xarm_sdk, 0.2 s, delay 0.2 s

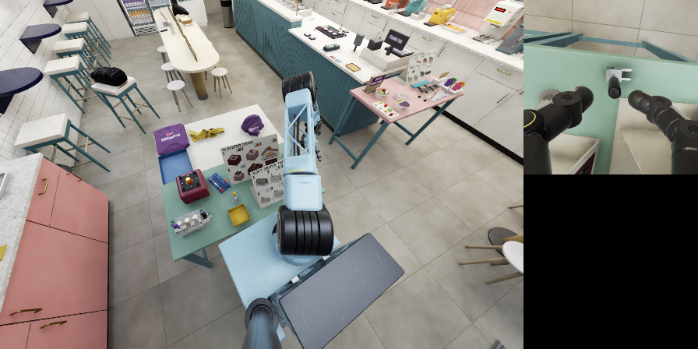R 580 -562 146, 0 -5 -100, -100 3 0, 38, tips 0 -31 176, 30 125 156, 0 30 178, -30 125 157. Base. Camera 0 167 1165, 47 -28 -84, -51 -86 0
arm.set_servo_cartesian([579.5, -562.1, 146.5, -179.9, -2.9, -91.9])
arm.set_gripper_position(209)
arm.move_thumb(0.0, -31.3, 175.8)
arm.move_index(30.3, 125.0, 156.5)
arm.move_middle(0.0, 29.6, 177.7)
arm.move_ring(-30.3, 124.7, 156.8)
base.move(0.0, 0.0, 0.0)

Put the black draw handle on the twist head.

arm.set_servo_cartesian([575.0, -555.0, 132.9, -179.8, -2.9, -91.8])
arm.set_gripper_position(167)
arm.move_thumb(0.0, -26.3, 175.8)
arm.move_index(30.3, 125.1, 156.4)
arm.move_middle(0.0, 25.6, 177.7)
arm.move_ring(-30.3, 124.9, 156.8)
base.move(0.2, 0.0, 0.0)
